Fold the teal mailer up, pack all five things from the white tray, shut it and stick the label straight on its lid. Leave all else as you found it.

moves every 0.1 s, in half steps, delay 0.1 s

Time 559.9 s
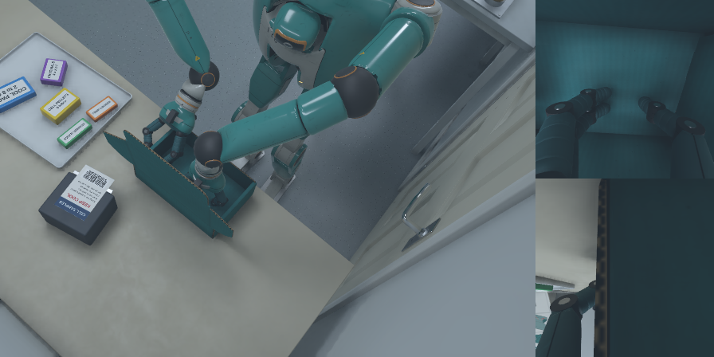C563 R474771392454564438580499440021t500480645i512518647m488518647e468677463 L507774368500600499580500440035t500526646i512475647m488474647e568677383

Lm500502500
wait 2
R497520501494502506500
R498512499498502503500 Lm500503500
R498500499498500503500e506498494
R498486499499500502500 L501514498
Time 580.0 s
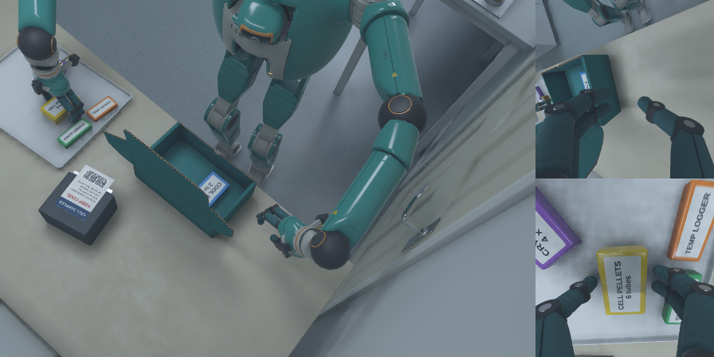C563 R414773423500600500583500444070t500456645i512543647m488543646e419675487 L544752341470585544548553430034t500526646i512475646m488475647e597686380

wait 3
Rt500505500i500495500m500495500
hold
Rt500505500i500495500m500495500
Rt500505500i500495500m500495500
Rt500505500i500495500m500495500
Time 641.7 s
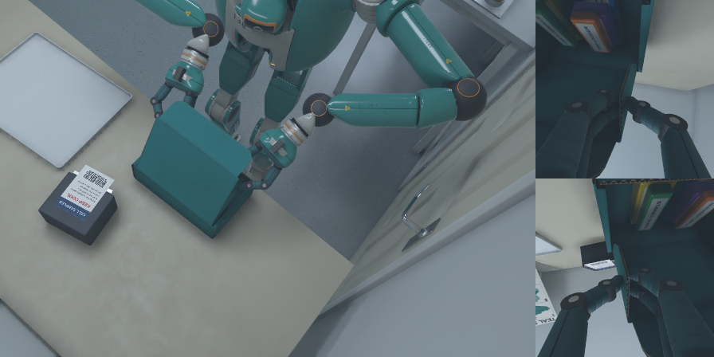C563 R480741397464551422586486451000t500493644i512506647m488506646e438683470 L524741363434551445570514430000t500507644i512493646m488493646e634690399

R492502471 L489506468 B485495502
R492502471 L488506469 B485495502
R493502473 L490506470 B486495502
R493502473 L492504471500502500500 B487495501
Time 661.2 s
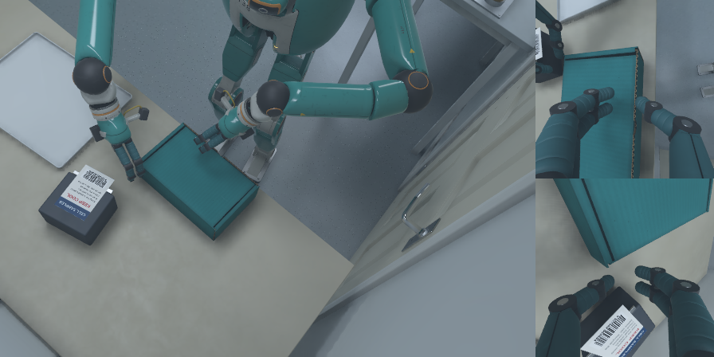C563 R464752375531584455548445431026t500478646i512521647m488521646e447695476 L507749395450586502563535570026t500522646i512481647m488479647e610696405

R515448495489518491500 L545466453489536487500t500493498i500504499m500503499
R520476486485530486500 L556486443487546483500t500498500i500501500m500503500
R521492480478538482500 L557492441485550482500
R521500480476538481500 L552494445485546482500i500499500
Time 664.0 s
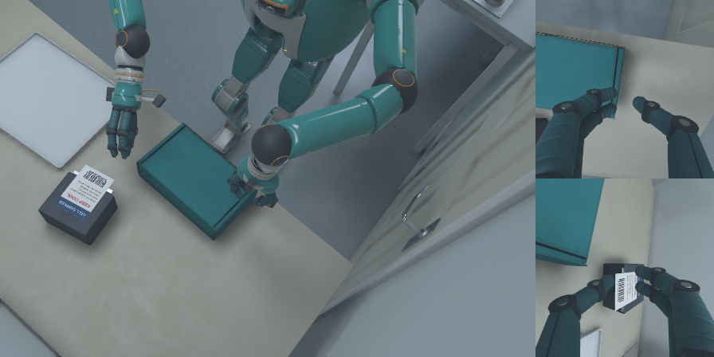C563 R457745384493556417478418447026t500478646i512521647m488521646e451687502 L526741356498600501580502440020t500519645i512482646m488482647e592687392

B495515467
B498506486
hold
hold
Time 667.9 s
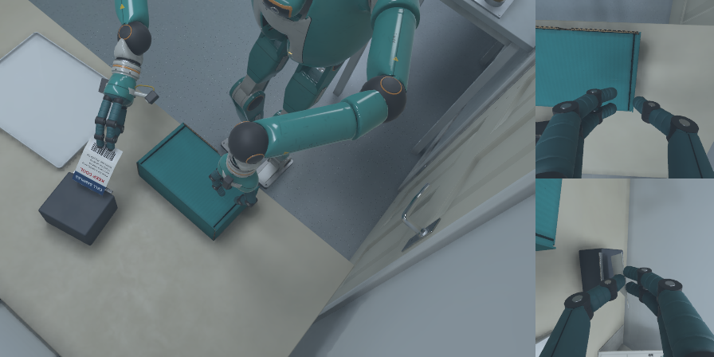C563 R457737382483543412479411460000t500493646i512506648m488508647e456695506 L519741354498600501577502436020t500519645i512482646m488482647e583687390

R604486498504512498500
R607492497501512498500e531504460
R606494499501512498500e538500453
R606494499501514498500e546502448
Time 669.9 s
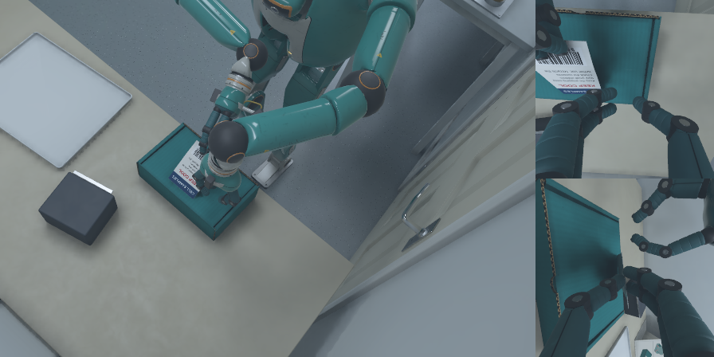C563 R507744384467547418469413462000t500493646i512506648m488508647e477703485 L512742356498600501577502436020t500519645i512482646m488482647e578688392

R506524509496500502500e503516499
R506524506496500502500e503518499
R506520506496500502500e504514500
R505522508498500503500
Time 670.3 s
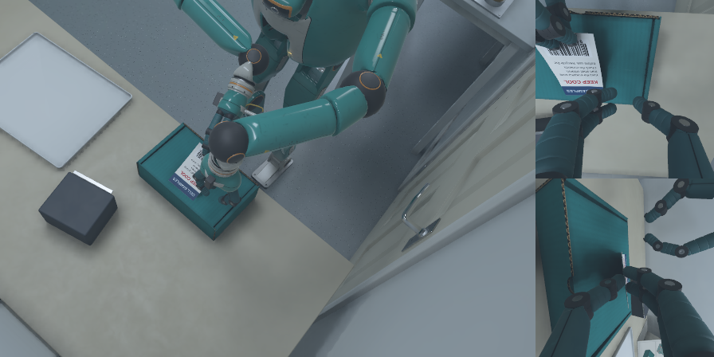C563 R509749385466544417471411465000t500493646i512506648m488508647e477707485 L511742356498600501577502436020t500519645i512482646m488482647e578688392

R503520507498500503500
hold
R502502501
hold
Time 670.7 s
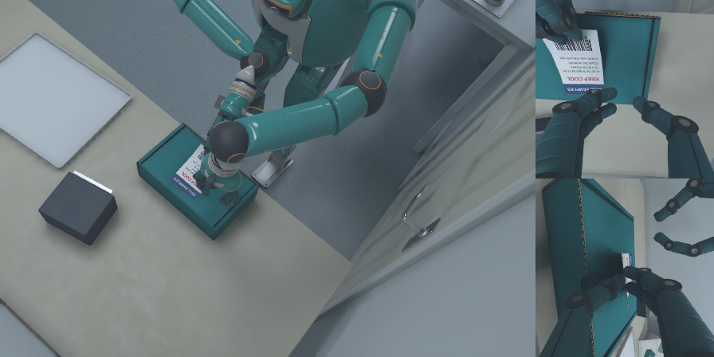C563 R509752386465543417472410466000t500493646i512506648m488508647e478709486 L511742356498600501577502436020t500519645i512482646m488482647e578688392

hold
hold
hold
hold
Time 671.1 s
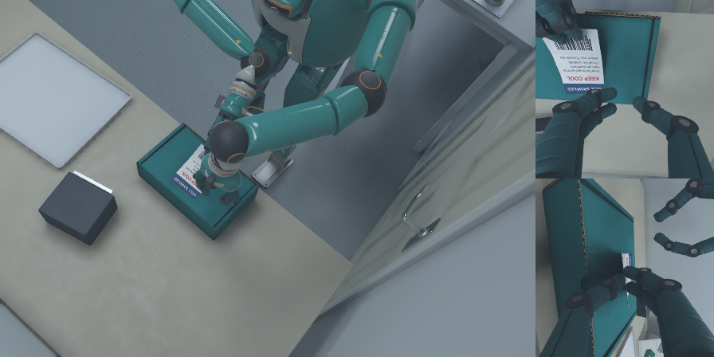C563 R510752387465543417472410466000t500493646i512506648m488508647e478709486 L512742356498600501577502436020t500519645i512482646m488482647e578688392

hold
L499500502
hold
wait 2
L466508526
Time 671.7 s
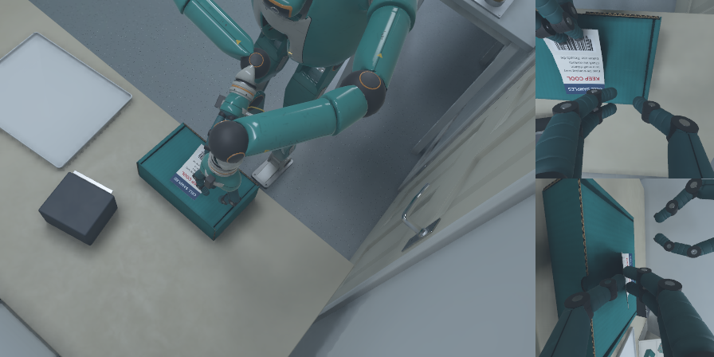C563 R510752387465543417472410466000t500493646i512506648m488508647e478709486 L511742357498600501577502436020t500519645i512482646m488482647e578688392

L432518550
R498502499 L423524554
L438528544
L466538526
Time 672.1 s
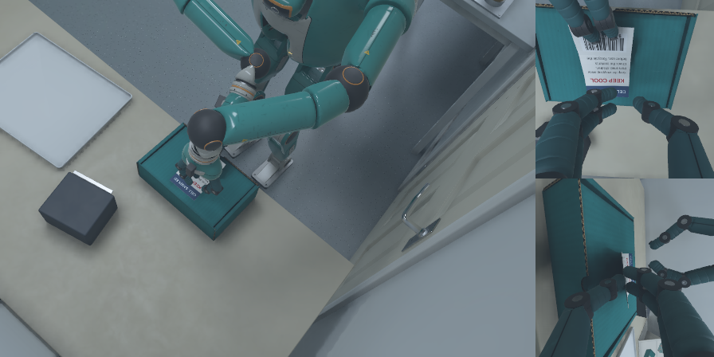C563 R509752386465543417472410466000t500493646i512506648m488508647e478709486 L498746366498600501577502436020t500519645i512482646m488482647e566691398

L488546509
L499536502
L499522502
L500514500
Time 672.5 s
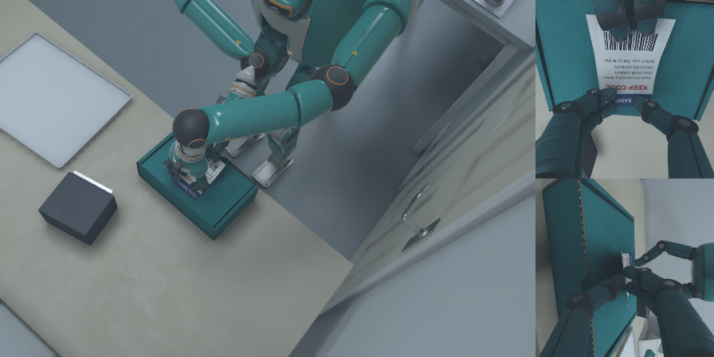C563 R510752386465543417472410466000t500493646i512506648m488508647e478709486 L495754368498600500577502436020t500519645i512482646m488482647e564695399

L500512500e501498498
L500510500
L500512500
Ri500496498m500499500 L500516500
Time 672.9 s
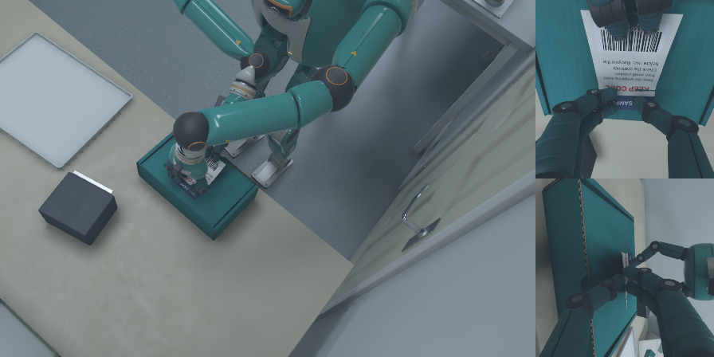C563 R510752386465543417472410466000t500492646i512506648m488507647e478709486 L495756368498600500577502436020t500519645i512482646m488482647e565695398

L500520500
L500522500
L500520500503500499500
Lt500501501
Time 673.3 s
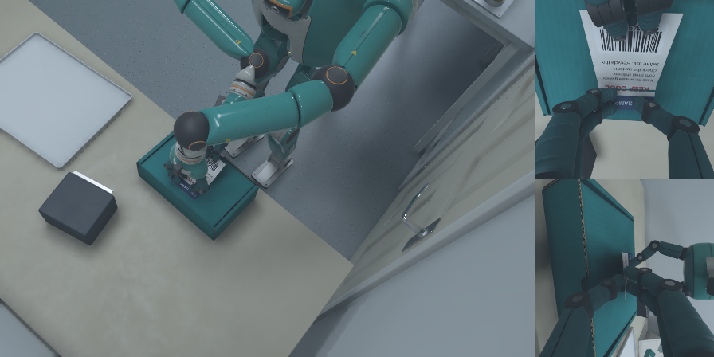C563 R510752387465543417472410466000t500492646i512506648m488508647e478709486 L495756368498600500577501436020t500519645i512482646m488482646e564695399

Lt500500501i500501500m500502500
hold
hold
R498496496t500502499i500498499
R495498492t500501500i500499500m500499500
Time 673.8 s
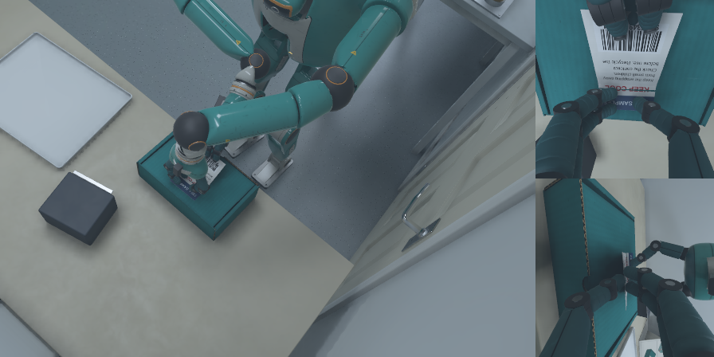C563 R510752387465543417472410466000t500493646i512507648m488508647e478709486 L495756368498600500577501436019t500519645i512483646m488482646e564695399

Rt500498500i500502500m500502500
Rt500497500i500503500m500503500
Rt500495500i500504500m500505500
Rt500491500i500508500m500508500
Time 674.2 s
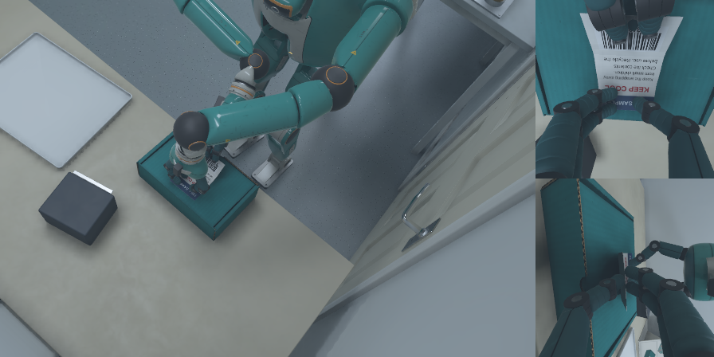C563 R509752386465543417472410466001t500491646i512509648m488509647e478709486 L495756368498600500577501436019t500519645i512483646m488482646e564695399

Rt500490499i500507499
Rt500491499
hold
hold
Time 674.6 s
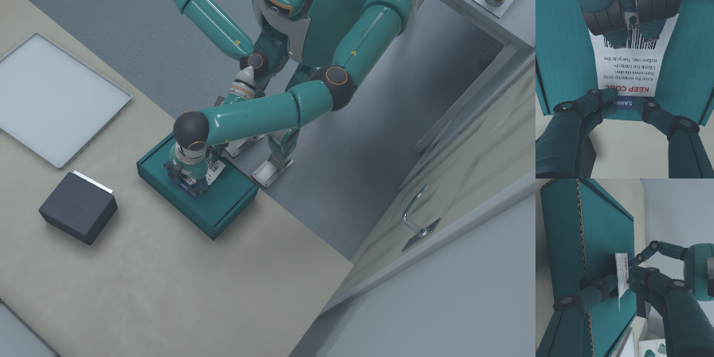C563 R509752386465543417472410466018t500481645i512516647m488516647e478709486 L495756368498600500577501436019t500519645i512483646m488482646e564695398

R500500500
R502500504t500501500
R504500505t500502500
R506500506t500503500
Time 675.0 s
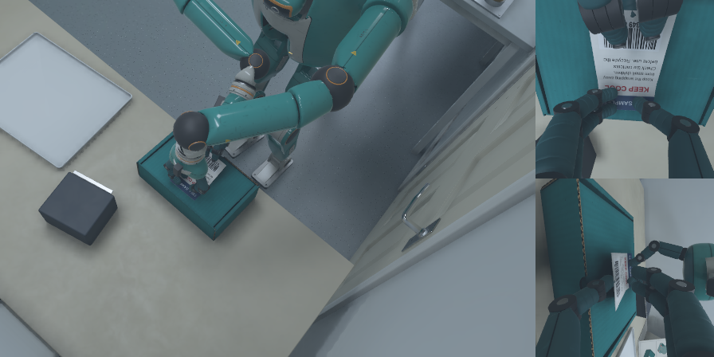C563 R509752386465542417472410466021t500478646i512516647m488516647e478709486 L495756368498600500577501436019t500519645i512483646m488482646e564695398

R509500508t500504499
R510500511t500505499
R512500512
R515500514t500505498
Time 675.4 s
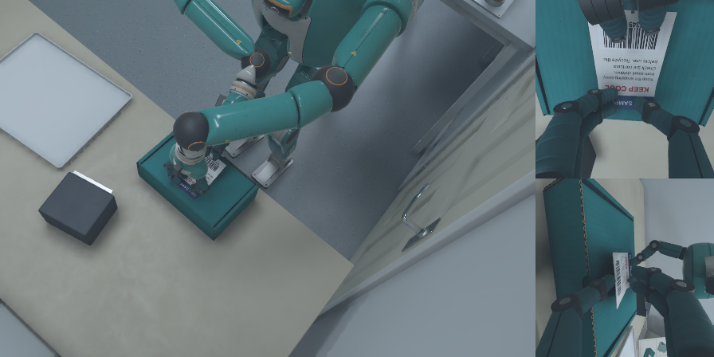C563 R510752387464542417473410466019t500480647i512516647m488516647e478710486 L495756368498600500577501437019t500518645i512483646m488482646e564695398

R517500515t500505498
R515500514t500505498
R512500512t500504498 L501520498t500501501
R513500513 Lt500502501m500499500
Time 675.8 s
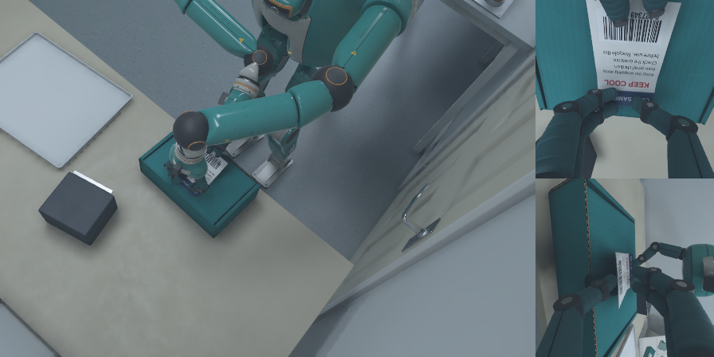C563 R512752390465542416473410466016t500483646i512516647m488516647e478710486 L495756369498600500577502436015t500516644i512483646m488484646e564695398

R506500509t500499500e501494498
R504502505
hold
R500502500
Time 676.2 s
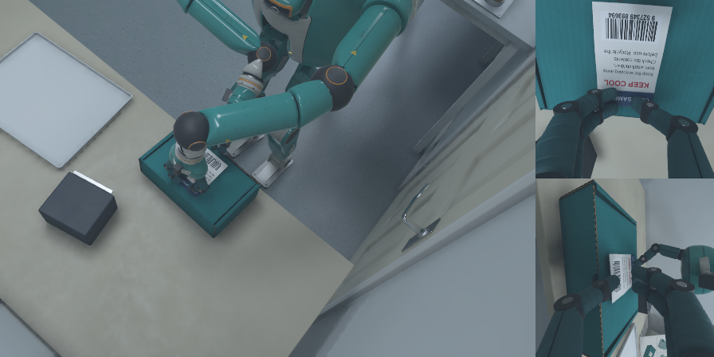C563 R514752392465542416472410466015t500484645i512516647m488516647e478709486 L495756368498600500577502436016t500516644i512483646m488484646e564695399

Lt500502501i500501500
hold
hold
hold
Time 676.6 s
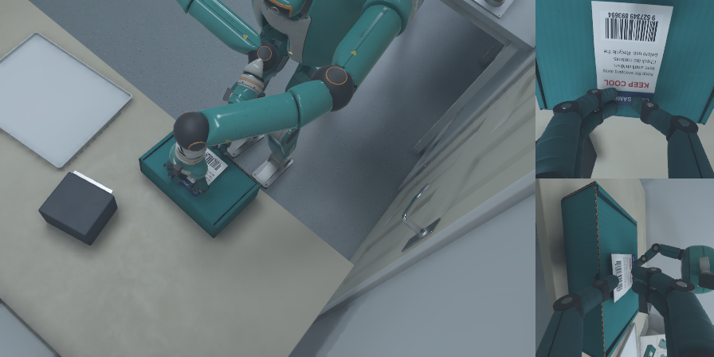C563 R514752392465543416472410466016t500484645i512516647m488516647e478709486 L495756369498600500577502436016t500516644i512483646m488484646e564695399

R498502496
R496502495
hold
hold
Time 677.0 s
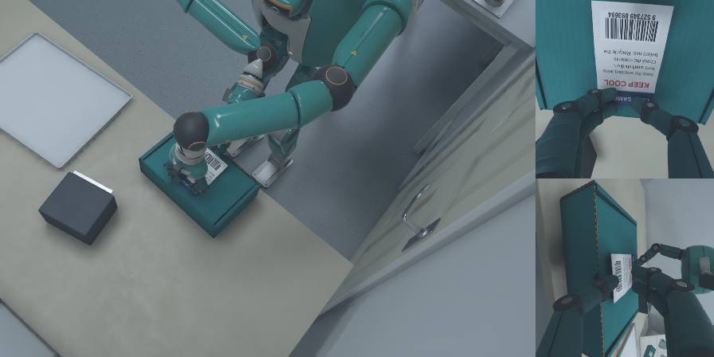C563 R514752392465542416472410466016t500484645i512516647m488516647e478709486 L495756369498600500577502436016t500516644i512483646m488484646e564695399

hold
R512502514500504500500t500491501i500508500m500508500
R523500535501506498500t500482501i500516500m500516500
R505494553502504497500t500482500i500517500m500517499e481496512 L505520503
R478486566505502496500e456484530 L510520511
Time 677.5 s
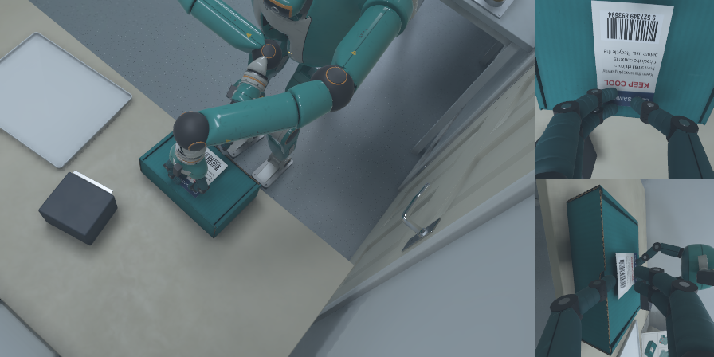C563 R517752397464543418471411466035t500473646i512525647m488525647e476710487 L495756369498600500577502436016t500516644i512483646m488484646e565695398

R461480579506500494500e440480545 L512520514501502498500
R455476590508500495500e432478557 L514518516
R453474593508500495500m500501500e434476565 L516518517504502498500
R455476585509502494500e442476565 L516518517504502498500
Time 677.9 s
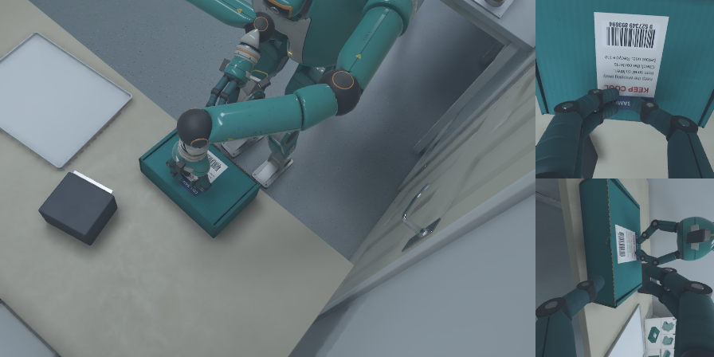C563 R508747416465548420468413462052t500465645i512534647m488534646e462705499 L497757371497600500577502436014t500515643i512485646m488484645e569695396

R470486552e465484542 L514518516
R490498517 L512518514501502498500
R500502500500500500500 L511518509
hold
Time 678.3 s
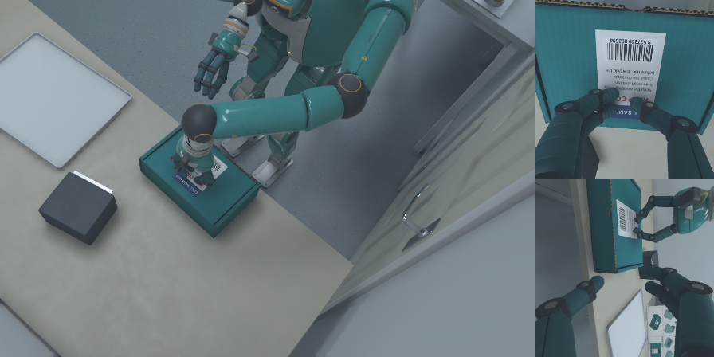C563 R504744425466551421465415460053t500465645i512534647m488534646e457703504 L499757374497600499576502434013t500515643i512485645m488484645e572695394

hold
L505516503
hold
hold
R500500500
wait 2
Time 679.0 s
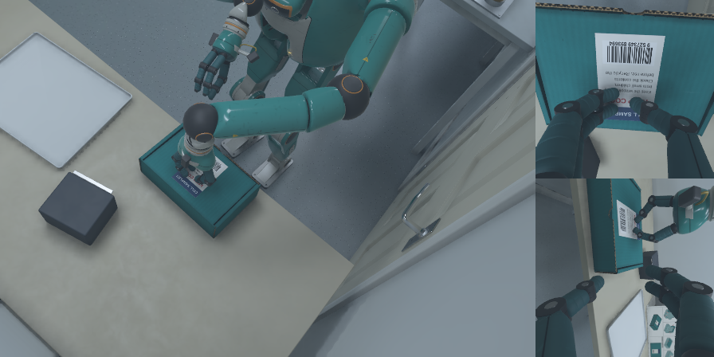C563 R504744425466551421465415460053t500465645i512534647m488534646e457703504 L499757374497600500576502435013t500515643i512485645m488484645e572695394

hold
L512518512
L519518519
L521518520
L521518520
